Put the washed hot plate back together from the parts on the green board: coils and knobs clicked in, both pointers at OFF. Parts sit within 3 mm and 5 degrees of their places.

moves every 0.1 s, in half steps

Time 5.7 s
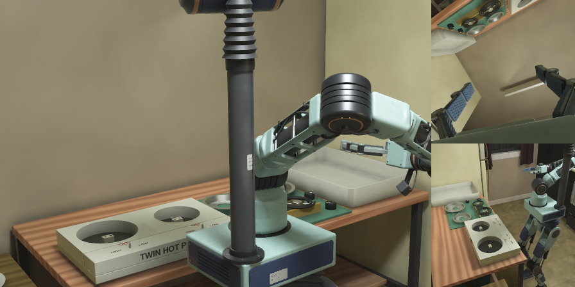C514 R592599630450507586414483451138e560554529

hold
R499500502501500498500
R494498510501496491500
R487496527498490480500
R477494547498484467500
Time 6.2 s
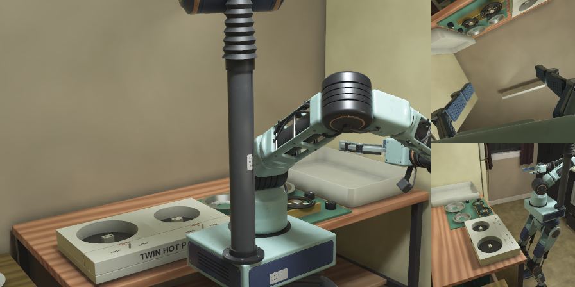C514 R590598633448511584415489449138e561552530

R467494562499476453500
R454492575503466439500e518458549
R441494586506458430500e516450560
R429496591512450424500e513446565
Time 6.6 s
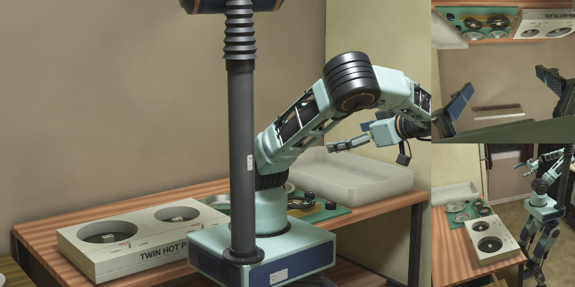C514 R580597649438535571433524430138e565544540

R416498594516442417500e507444571
R401500600521432411500e501442579
R387504596529422410500e492444583
R376506588532414412500e483448582
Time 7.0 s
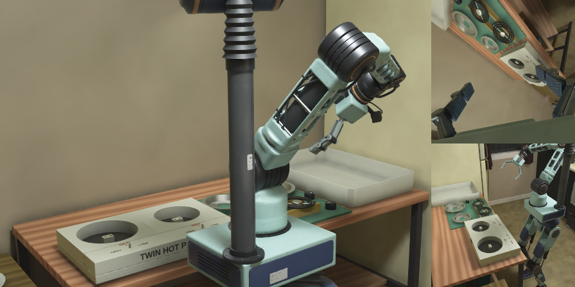C514 R559598669441566546504560420138e565531558

R370508577536410417500e476452578
R357510568538404422500e469454574
R353512554538406430500e464462567
R353514538538406439500e462468559
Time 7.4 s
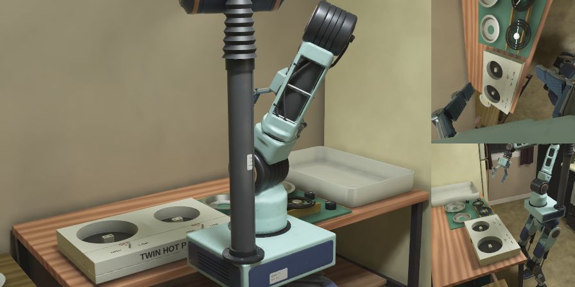C514 R529600684460586531582549469138e558521575

R354516525535408447500e461474551
R364516512531414453500e463480544
R378516499528424463500e466484536
R398514492523436472500e472488525
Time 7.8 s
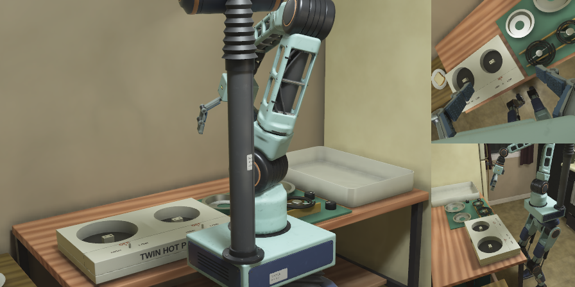C514 R500604686473591531592514537138e549516586

R421514489516450479500e479492520
R448510491511468488500e486496513
R472504496507482495500
R492500498
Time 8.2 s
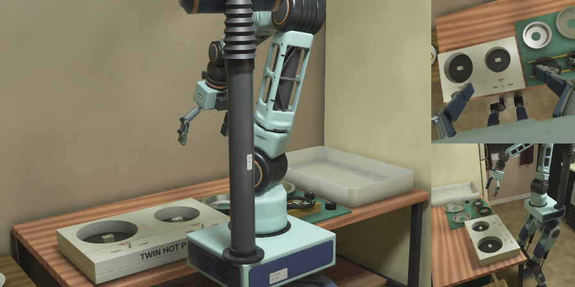C514 R487606684476591532579499562138e545514589

hold
hold
hold
B499498500
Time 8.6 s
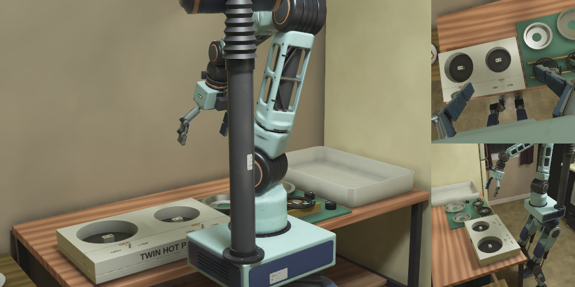C514 R487606684475591532578500562138e546515589

B498492500
B497485500
B495478500
B494472500
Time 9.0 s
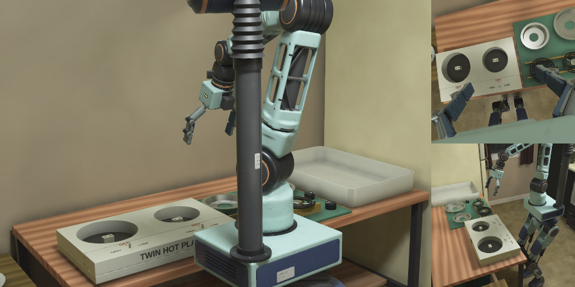C514 R492606687475591532579500562138e551515591

B493469500
B492467500
B492467500
B493468500
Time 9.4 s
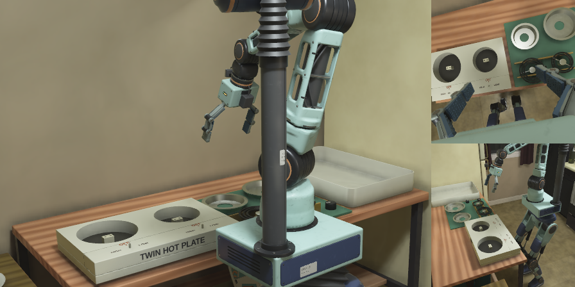C514 R506606692475591532579500562138e564515597

B494471500
B494475500
B495480500
B497487500
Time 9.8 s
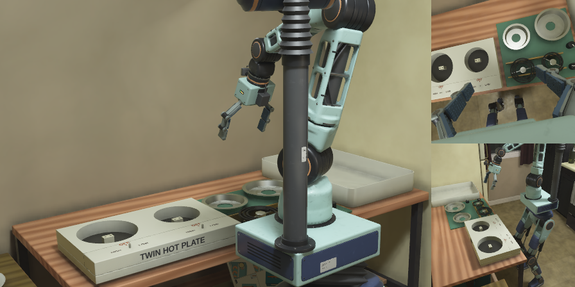C514 R516606697475591532579500562138e575515601

hold
hold
hold
hold
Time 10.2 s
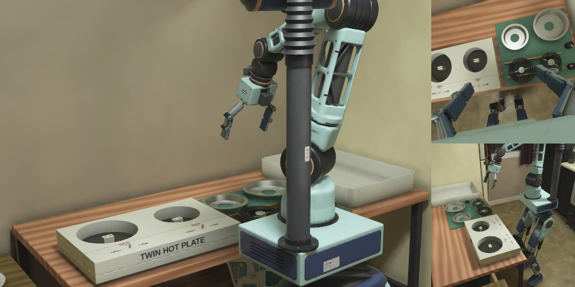C514 R517606697475591532579500562138e576515602

hold
hold
hold
R500502500
R500514500e500514500
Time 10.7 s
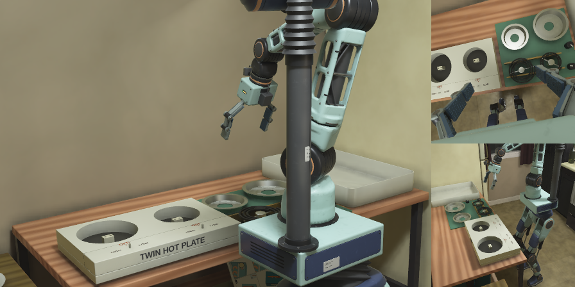C514 R517606698475591532579500562138e576515602

R500532500e500532500
R500546500e500542500
R500548500e499542502
R500546500e499540502
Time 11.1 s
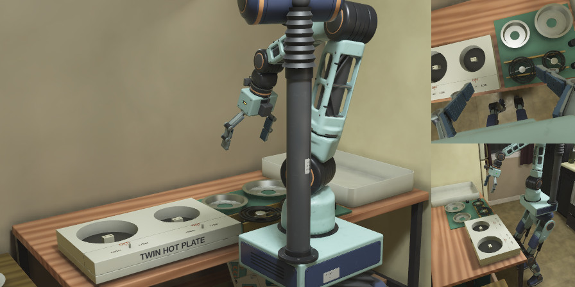C514 R517615698475591532579500562138e576522602

R500536500e501540498
R500520500e505534496
hold
hold
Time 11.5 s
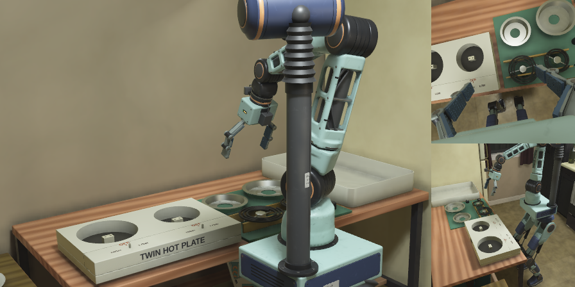C514 R517620698475591532579500562138e576529602

hold
hold
R498504503500500500460
R489514519500502500460
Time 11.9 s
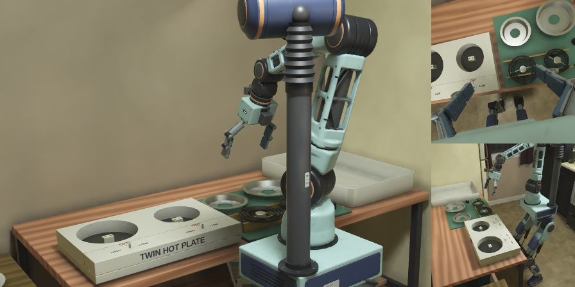C514 R517621698475591532579500562137e576529602

R475528539500504500460
R464542558500504500460
R458550568500504500460
R455552574502506501460
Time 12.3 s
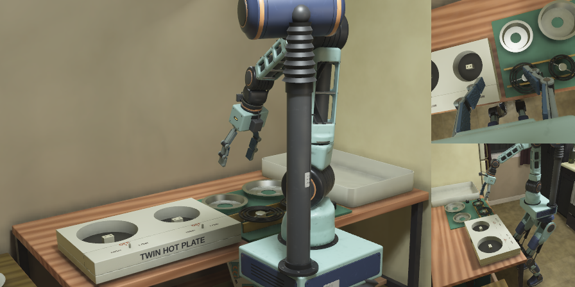C514 R510629709476591532580500560086e559526614

R454554573502506501460
R456556572502506501464
R456558572502506501500
R456560572502506501500
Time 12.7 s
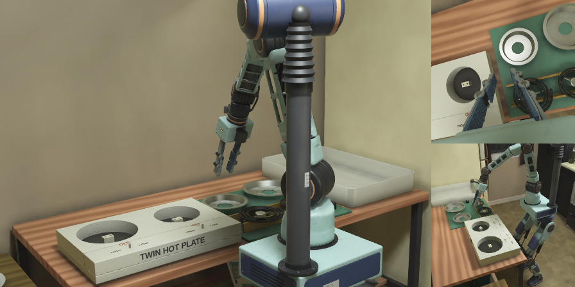C514 R501641724477591534583500556036e533530628

R457562570503506502500
R458562568
R459562567501506503500
R460562565501506503500
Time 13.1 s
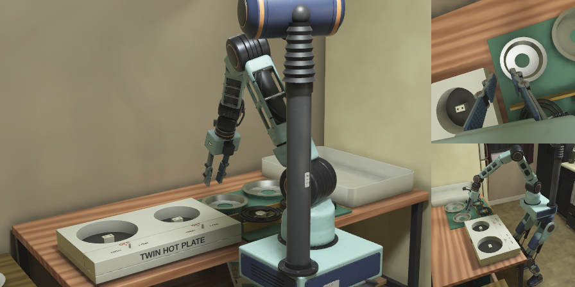C514 R492654739478591535585500552036e519540643

R462562559502506501500
R471558546
R482548527
R493526512
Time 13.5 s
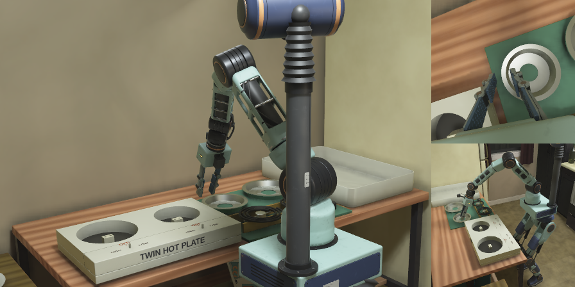C514 R486667749480591536587500550036e511550654

R498506503
hold
hold
R503522499
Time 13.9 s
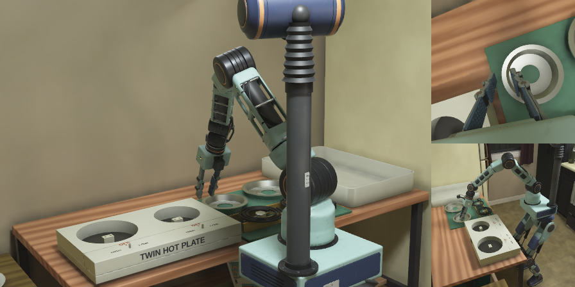C514 R485668749479591536587500550036e512551655

R504540498500502500500
R504542498
R501530498
R500526500
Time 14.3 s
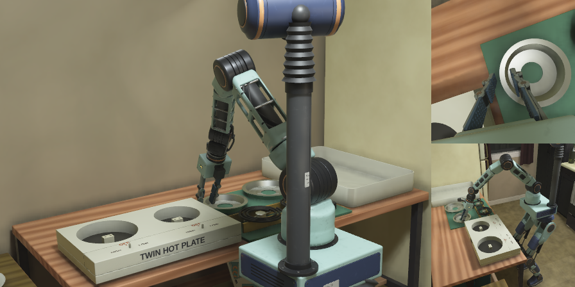C514 R486676749480591536587500549036e512554659

R500522500
R500514500
hold
hold
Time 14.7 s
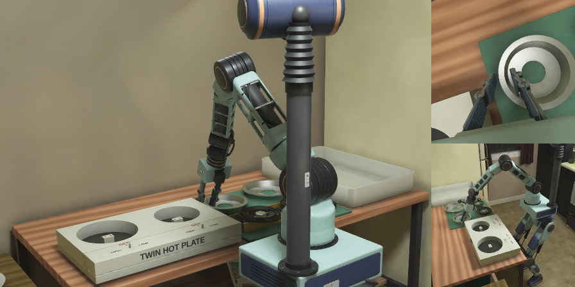C514 R486679749480591536587500549036e512555660

hold
R500500500500500500464
hold
hold
hold
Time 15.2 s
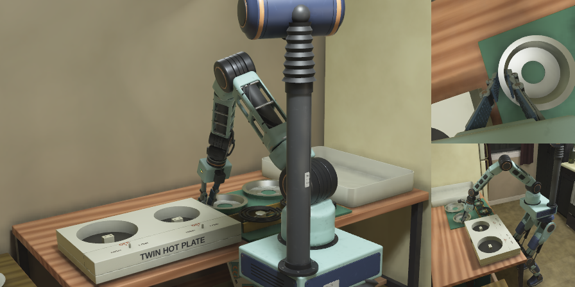C514 R486679749480591536587500549019e512555660

R500500500
hold
hold
hold
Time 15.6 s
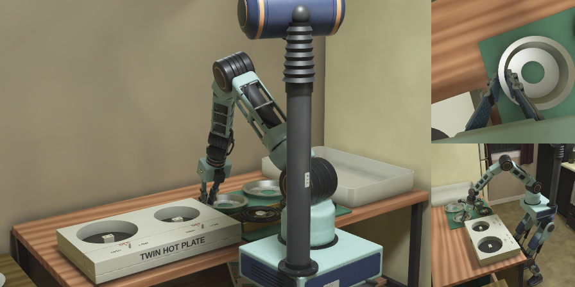C514 R486678749481591537587498549017e511555660

hold
hold
R500484500502500497500
R502464501505500491500
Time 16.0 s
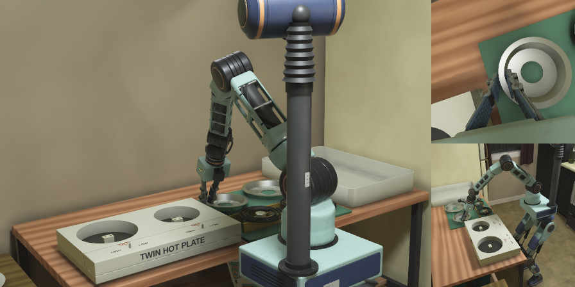C514 R487676749483590539587495549016e510554658

R503454502507500488500
R503458502506500485500e463498456
R502472501e473500471
R500486500502500497500
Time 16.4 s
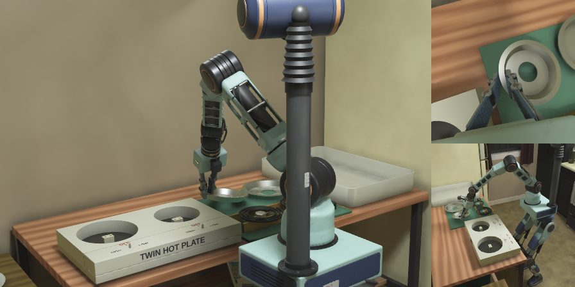C514 R487668749490590542586486549014e503553650

R501498503
hold
hold
hold
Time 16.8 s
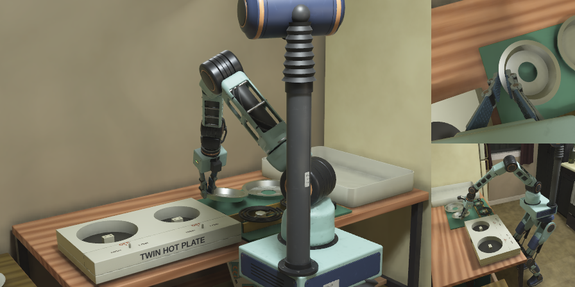C514 R487668749490590543586486549014e503553650

R503472502503500495500
R507444504506500490500
R504418500505500491500
R500408496503500495500
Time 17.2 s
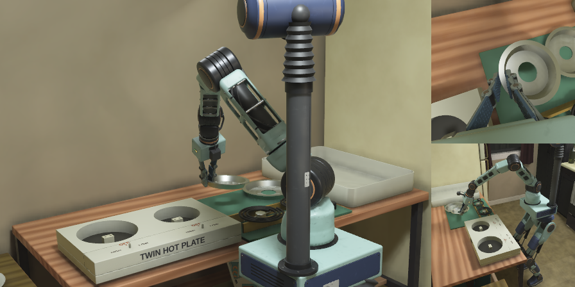C514 R488655750495589545585480548013e502551643

R486414476
R470434453501500498500e496478435
R456462433e488484429
R449484420e489488427
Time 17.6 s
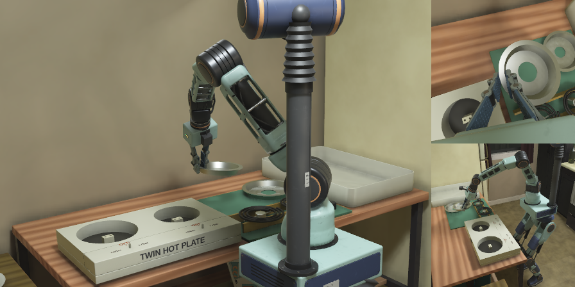C514 R481643738495589546585479548013e502545630

R447494416e488492429
R443496414e490496430
R443498411e490498430
R446500413e491502432
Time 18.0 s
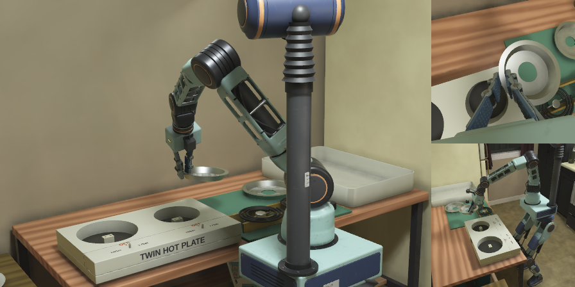C514 R469642720495588546585479548013e500544614

R445502415e491506435
R443504414e493510436
R448506417e492512438
R451508421e494514443
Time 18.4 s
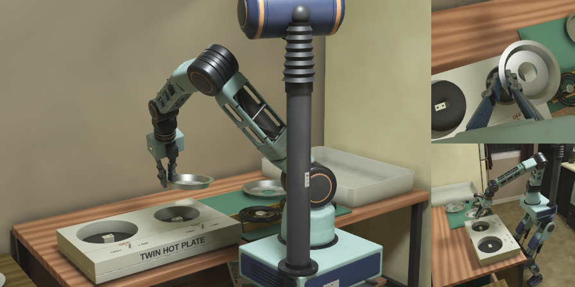C514 R457643701496588546585479548013e499545599

R458510437e494514455
R469512454e492512470
R483508477e496506486
Re499502497
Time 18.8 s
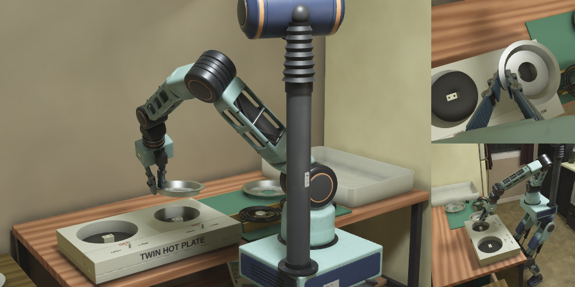C514 R452645693496588546585479548013e497548592

hold
hold
R498522496498500503500
R496542495497500505500
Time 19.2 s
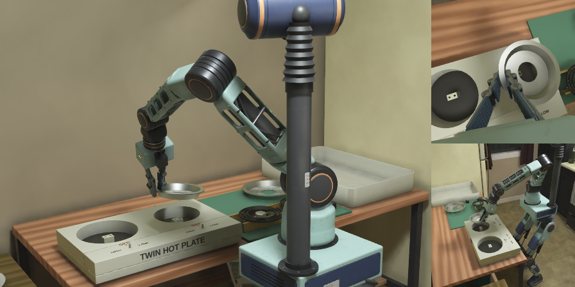C514 R452648692494589545586481548013e497548593

R495552497496500507500
R494552494496500507500
R496550495496500507500
R498550496495500509500
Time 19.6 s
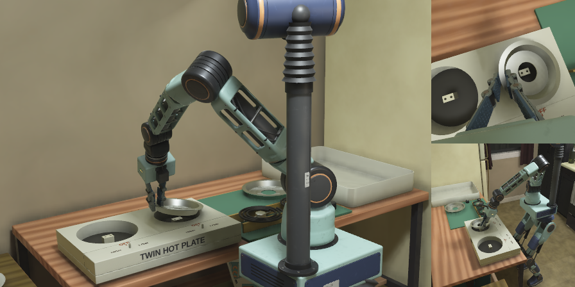C514 R451659692490590543586487549013e495549597

R497538501490500517500
R498524503485500526500
R497516501481498528500
R497512501483500525500
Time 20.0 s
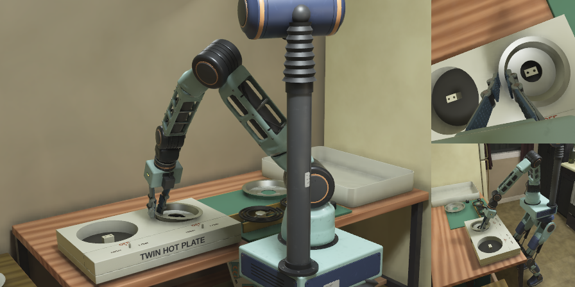C514 R450664693476590536587503550016e501543610

R497506498488500516500
hold
R498502496496502507500
hold
hold
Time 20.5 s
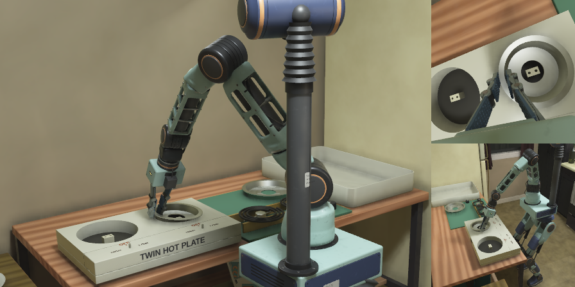C514 R450664693473590534587507549016e504541615

R500500500500500500500
hold
hold
hold
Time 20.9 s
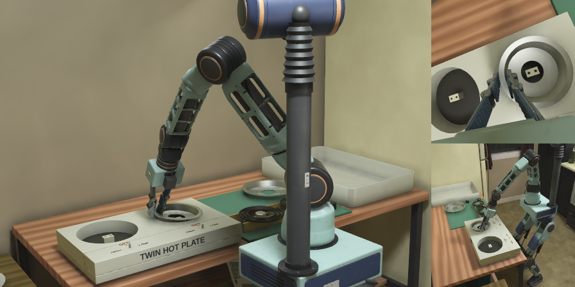C514 R450664693474590534587506549016e503541614

R500500500500500500500
hold
hold
hold
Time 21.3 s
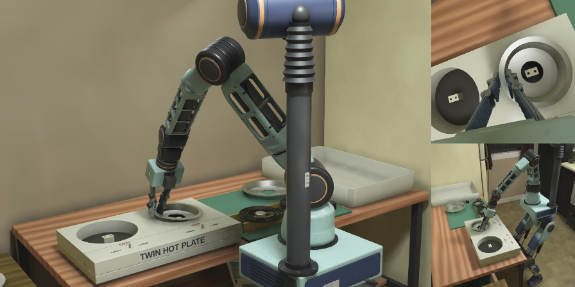C514 R450664693475590535587505549016e503542613

R500500500499500502515
hold
hold
R500500500
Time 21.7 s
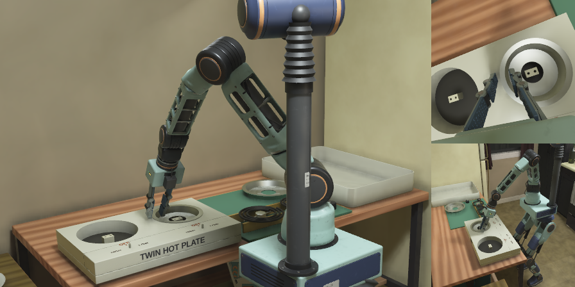C514 R450664693475590535587505549031e503542613

R498500499499500502500
hold
hold
R502496501499500502500
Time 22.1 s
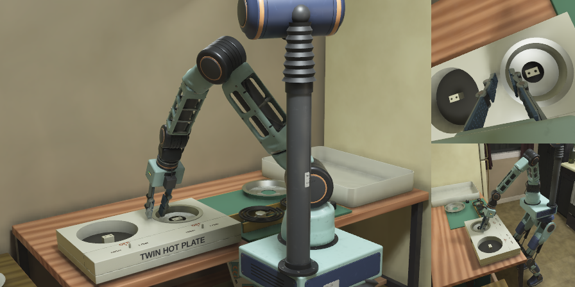C514 R450664693474590534587506549031e503541614

R504476505497500505500
R510456515499502502500
R530456540502504497500
R547470566501508494505
